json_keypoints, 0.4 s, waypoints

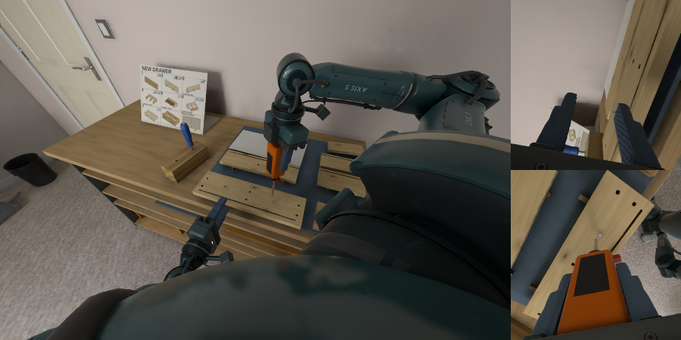R 313 -317 231, 1 5 -100, -97 25 1, 42. L 367 -160 105, 50 -87 -1, 0 0 -100, 41. Base. Head -40 46. Camera 91 -52 548, 53 -45 -72, -64 -77 0
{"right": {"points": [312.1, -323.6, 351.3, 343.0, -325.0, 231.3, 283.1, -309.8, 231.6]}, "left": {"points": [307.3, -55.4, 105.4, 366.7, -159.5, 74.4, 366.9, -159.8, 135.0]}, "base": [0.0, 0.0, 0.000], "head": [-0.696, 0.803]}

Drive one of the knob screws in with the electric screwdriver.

{"right": {"points": [312.0, -323.7, 352.4, 338.2, -323.8, 232.5, 287.9, -311.0, 232.7]}, "left": {"points": [307.7, -56.9, 87.2, 367.0, -161.0, 56.2, 367.2, -161.2, 116.8]}, "base": [0.1, -0.2, 0.000]}
